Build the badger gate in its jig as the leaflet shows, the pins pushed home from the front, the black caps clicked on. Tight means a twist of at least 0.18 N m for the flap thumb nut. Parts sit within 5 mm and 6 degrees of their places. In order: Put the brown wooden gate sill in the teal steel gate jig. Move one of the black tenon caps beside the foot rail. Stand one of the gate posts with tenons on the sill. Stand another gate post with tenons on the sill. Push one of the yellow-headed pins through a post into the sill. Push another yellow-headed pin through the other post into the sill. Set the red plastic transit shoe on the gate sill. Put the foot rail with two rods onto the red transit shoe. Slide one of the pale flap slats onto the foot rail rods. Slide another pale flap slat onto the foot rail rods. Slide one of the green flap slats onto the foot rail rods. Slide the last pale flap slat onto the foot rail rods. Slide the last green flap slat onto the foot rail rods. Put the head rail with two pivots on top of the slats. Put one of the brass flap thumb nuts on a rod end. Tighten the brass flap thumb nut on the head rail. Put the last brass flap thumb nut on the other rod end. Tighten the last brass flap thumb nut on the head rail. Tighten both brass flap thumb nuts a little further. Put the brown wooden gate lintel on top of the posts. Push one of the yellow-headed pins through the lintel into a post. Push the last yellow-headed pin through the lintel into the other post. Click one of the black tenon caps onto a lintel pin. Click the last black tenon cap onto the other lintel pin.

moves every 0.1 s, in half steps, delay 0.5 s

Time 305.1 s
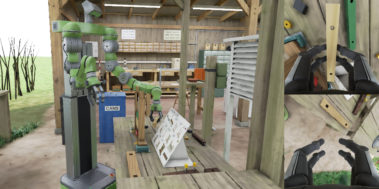C510 R435570584525591469564460434036t519474646i518527647m482527647r482473647e384553660 L531635708500600500597500477017t518516646i518483646m482483646r482516645e465549742

L492446469502538500500
L488450468502538500500
L485452466502536500500
L483454465502536498500
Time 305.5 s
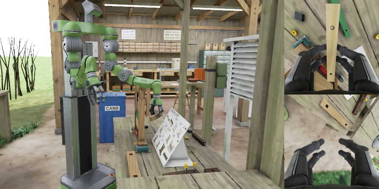C510 R435570584525591468564460434036t519474646i518527647m482527647r482473647e384553660 L531621703500600500586500449017t518516646i518483646m482483646r482516645e464544740

L482454461504538497500
L482456461504538497500
L482456459502536498500
L478458459502536500500
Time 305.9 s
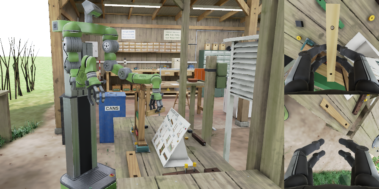C510 R435570584525591468564460434036t519474646i518527647m482527647r482473647e384553660 L529610696501600502568500427017t518516646i518483646m482483646r482516645e464540738

L478456459502538500500i500538478r500466481
L476456460502538498500
L474456462502538498500
L471456465502536500500
